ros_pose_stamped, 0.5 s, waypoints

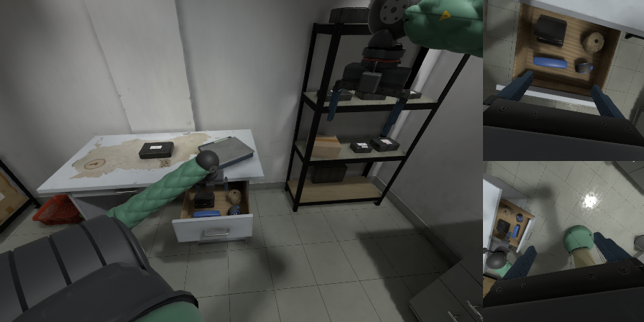R 629 125 684, 0 0 -100, 0 -100 0, 110. L 535 576 259, 21 22 -95, 70 -71 -1, 110. Camera 128 62 876, 62 52 -58, 64 -77 0
right_pose: {position: {x: 0.6294, y: 0.1247, z: 0.6841}, orientation: {x: 1.000, y: 0.000, z: -0.001, w: 0.001}}
right_gripper: {position: 0.1100}
left_pose: {position: {x: 0.5354, y: 0.5759, z: 0.2592}, orientation: {x: -0.914, y: -0.375, z: -0.140, w: 0.063}}
left_gripper: {position: 0.1100}

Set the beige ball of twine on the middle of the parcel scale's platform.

right_pose: {position: {x: 0.6296, y: 0.1245, z: 0.6842}, orientation: {x: 1.000, y: 0.000, z: 0.000, w: 0.001}}
left_pose: {position: {x: 0.5629, y: 0.5805, z: 0.2305}, orientation: {x: -0.932, y: -0.317, z: -0.169, w: 0.054}}
left_gripper: {position: 0.0916}
